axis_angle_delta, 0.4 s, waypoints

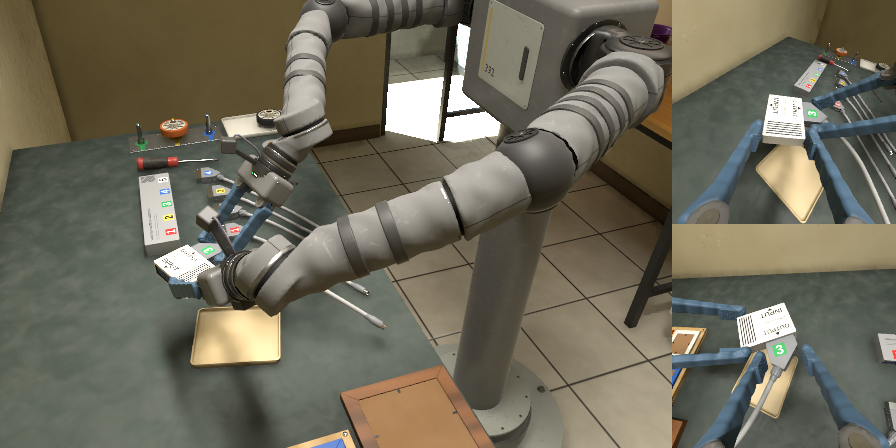R 709 130 154, 68 19 -71, 25 -97 -2, 54. L 747 212 164, 32 -77 -56, -93 -38 -1, 64. Camera 780 941 776, -27 -76 -59, -95 33 1

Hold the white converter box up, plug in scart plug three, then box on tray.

right position: -5.1 -2.5 6.0; rotation: 0.08 -0.53 0.85 0.7
left position: -1.4 0.7 0.0; rotation: 0.16 0.56 -0.81 0.6; gripper: 5.5
